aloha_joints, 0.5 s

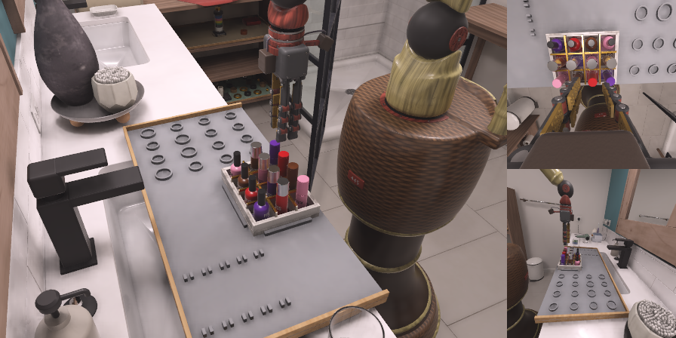R joints 0 -9 32 110 0 47 8, 454 -2 188, 1 0 -100, -14 -99 0, 41. Torso joints 249. Base. Camera 874 585 648, -40 -67 -63, -86 52 0
[0.006, -0.159, 0.550, 1.926, 0.000, 0.816, 0.139, 0.31, 0.249, 0.000, 0.000, 0.000]

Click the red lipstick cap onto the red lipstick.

[-0.006, -0.138, 0.495, 1.854, -0.003, 0.924, 0.152, 0.81, 0.249, 0.000, 0.000, 0.000]
